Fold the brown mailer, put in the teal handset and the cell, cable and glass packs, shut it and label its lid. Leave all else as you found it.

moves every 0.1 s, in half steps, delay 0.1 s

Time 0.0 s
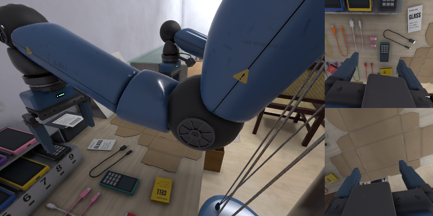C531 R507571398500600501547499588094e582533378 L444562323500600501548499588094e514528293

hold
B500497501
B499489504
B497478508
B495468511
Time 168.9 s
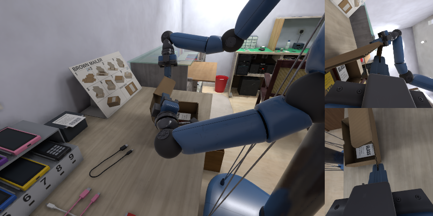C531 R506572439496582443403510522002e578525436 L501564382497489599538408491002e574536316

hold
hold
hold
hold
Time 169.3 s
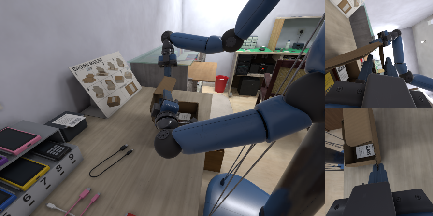C531 R506572439496582443403510522002e578525436 L501564382497488599539408490030e574536316

L502500497
L504498479499500502500
L505498460496502502500
L503498456493504507500
L497496465490508512500
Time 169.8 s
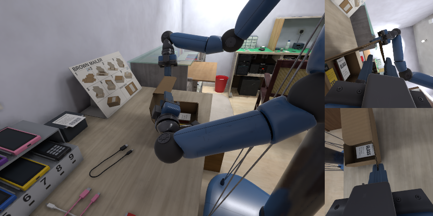C531 R506572439496582442403510522002e578525436 L502564376498490600540409492030e575536315

L493496474485512519500
L490494479480514523500
L492494480479514525500
L492492480479514525500
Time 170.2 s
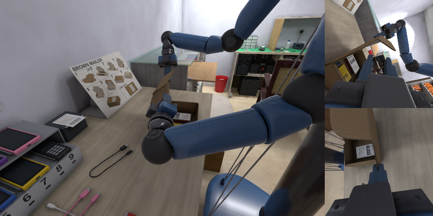C531 R506572439496582442403511522002e578525436 L500563370508503600553415499030e572536315

L490494482479514525500
L489496481479516525500
L489496481479516525500
L488494482479514525500
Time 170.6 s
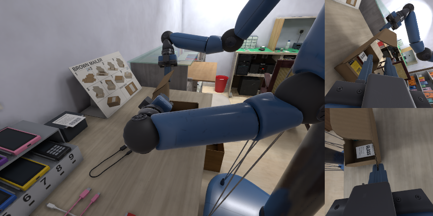C531 R506572439496582442403510522002e578525436 L498562366517521596568427504030e567536315

L488494482479514525500
L489494481479514525500
L489496483480514523500
L488498490479516525500
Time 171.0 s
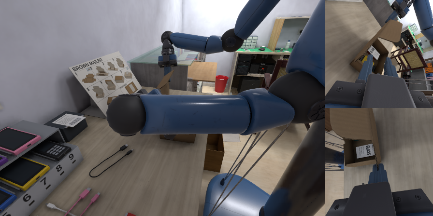C531 R506572439496582442403510522002e578525436 L495561362521542588583444507030e563535314

L486502496479516525500
L487504501479514525500
L488504504479514525500
L486506503479514525500
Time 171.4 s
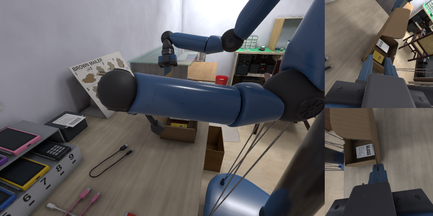C531 R506572439496582442403510522002e578525436 L493562361521558579592460505030e560534315

L486506503479514525500
L485504505479514525500
L485506505479514525500
L487508506480514523500
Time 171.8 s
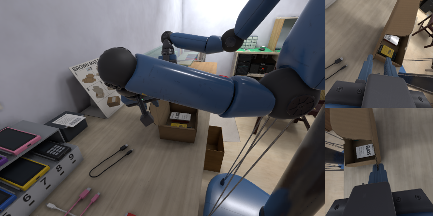C531 R506572439496582442403510522002e578525436 L489563362517573566598479499030e558534317

L495518511487518513500
L503528517492522504500
L507532519497520501500
L507528519497518501500
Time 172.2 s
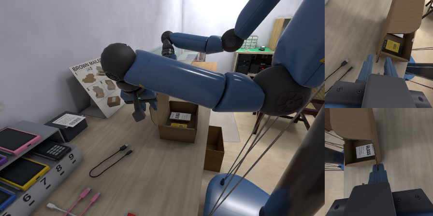C531 R506572439496582442403510522002e578525436 L489568365519580557598487486030e556533319

L504516512497512501500
L503508507500506500500
hold
L502500501
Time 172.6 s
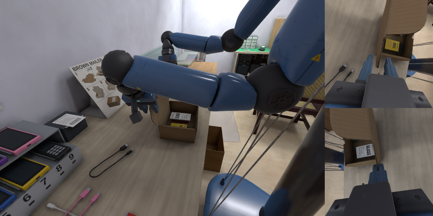C531 R506572439496582442403511522002e578525436 L489572368523581554597487478030e554533320

hold
hold
L500498500500500500470
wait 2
L503498499
hold
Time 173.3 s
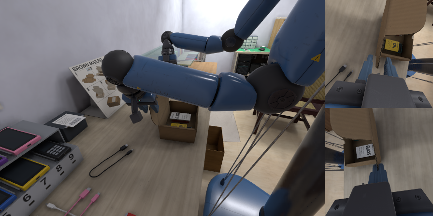C531 R506572439496582442403510522002e578525436 L490571368523581555597487478016e554533320

hold
hold
hold
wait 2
R507498497502516501500 L506498499497486501500
